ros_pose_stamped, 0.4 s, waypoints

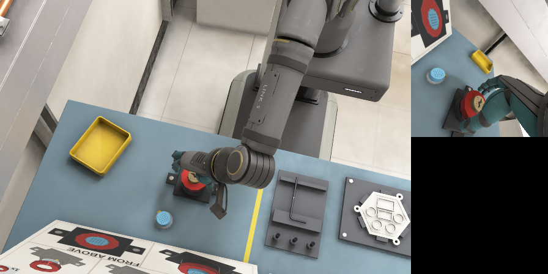R 513 -202 49, 1 0 -100, -36 -93 -1, 69, tips 13 -1 105, 18 80 105, 3 80 106. Base. Camera 815 -124 929, -41 -8 -91, -24 97 2
pose: {position: {x: 0.5135, y: -0.2019, z: 0.0495}, orientation: {x: -0.983, y: 0.181, z: -0.004, w: 0.003}}
gripper: {position: 0.0687}
thumb: {thumb_x: 0.0131, thumb_y: -0.0014, thumb_z: 0.1048}
index: {index_x: 0.0176, index_y: 0.0798, index_z: 0.1055}
middle: {middle_x: 0.0033, middle_y: 0.0800, middle_z: 0.1057}
base: {forward: 0.0000, left: 0.0000, turn_left: 0.000}

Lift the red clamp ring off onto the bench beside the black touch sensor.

pose: {position: {x: 0.5131, y: -0.2004, z: 0.0488}, orientation: {x: -0.916, y: 0.401, z: 0.002, w: 0.001}}
gripper: {position: 0.0475}
thumb: {thumb_x: 0.0131, thumb_y: 0.0102, thumb_z: 0.1048}
index: {index_x: 0.0176, index_y: 0.0680, index_z: 0.1055}
middle: {middle_x: 0.0033, middle_y: 0.0685, middle_z: 0.1057}
